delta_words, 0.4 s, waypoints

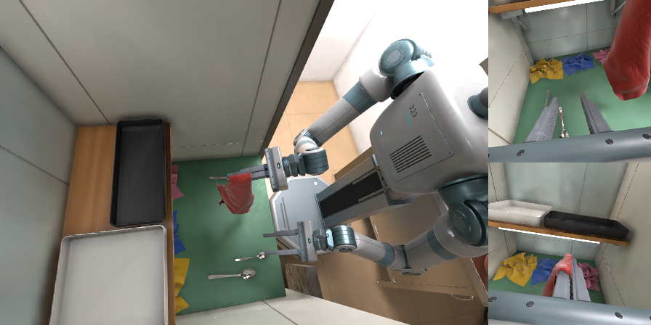R 43 707 255, -93 33 -13, -14 0 99, 2. L 190 896 77, -88 48 -3, -4 0 100, 47. Base. Camera 1850, 11 91 40, 99 -12 0

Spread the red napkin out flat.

R left 12 down 33 away 30 tipleft 1 close 2 L right 7 down 3 near 14 tipright 3 B500500500
